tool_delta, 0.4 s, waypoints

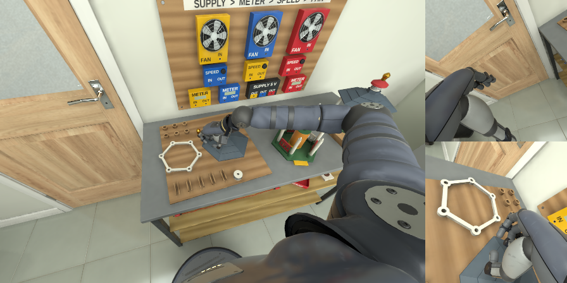R -11 526 432, -5 100 1, -88 -5 48, 13, tips 17 27 106, 18 66 107, 6 44 74, -10 41 66, -21 39 60. L -462 285 120, 0 100 0, 41 0 -91, 96, tips 15 12 123, 21 -106 124, 4 -106 125, -13 -107 122, -28 -104 102. Base. Camera 597, 0 76 65, 100 0 0

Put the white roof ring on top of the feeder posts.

R570537535506498497498t500502500i500499501m500500500r500500500l500500500 L500500500500500500500 B500500500
